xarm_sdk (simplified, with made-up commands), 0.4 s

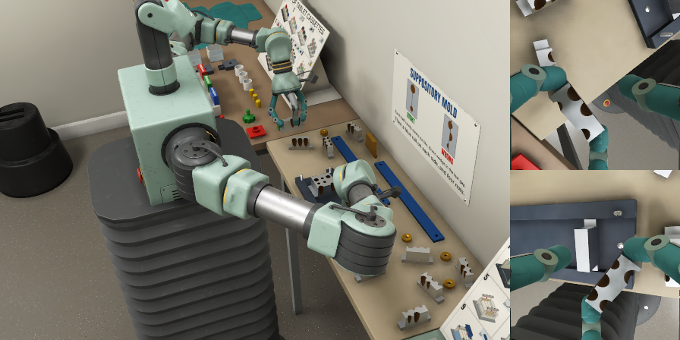R 416 -174 115, 24 34 -91, -52 -75 -41, 53, tips 0 -30 144, 33 16 146, -34 15 146. L 407 323 124, 0 -42 -91, 0 -91 42, 53, tips 0 31 145, 34 -15 146, -33 -15 146. Base. Camera -49 -1193 1164, 16 78 -61, 96 -28 -10
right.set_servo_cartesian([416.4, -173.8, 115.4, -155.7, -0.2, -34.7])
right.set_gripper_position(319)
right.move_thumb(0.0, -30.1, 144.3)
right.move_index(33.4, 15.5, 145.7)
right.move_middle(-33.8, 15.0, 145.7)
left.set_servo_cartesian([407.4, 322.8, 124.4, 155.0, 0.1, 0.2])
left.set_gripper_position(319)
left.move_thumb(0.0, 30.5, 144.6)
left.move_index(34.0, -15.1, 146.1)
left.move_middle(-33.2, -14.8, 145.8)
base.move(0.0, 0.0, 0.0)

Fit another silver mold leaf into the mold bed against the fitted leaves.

right.set_servo_cartesian([423.9, -101.0, 118.1, -155.0, 0.4, -83.9])
right.set_gripper_position(230)
right.move_thumb(0.0, -30.0, 143.8)
right.move_index(21.9, 13.0, 143.0)
right.move_middle(-22.8, 13.0, 143.0)
left.set_servo_cartesian([407.3, 323.0, 124.7, 155.0, 0.1, 0.2])
left.set_gripper_position(232)
left.move_thumb(0.0, 30.3, 144.5)
left.move_index(22.5, -12.9, 143.9)
left.move_middle(-22.1, -12.9, 143.8)
base.move(0.0, 0.1, 0.0)
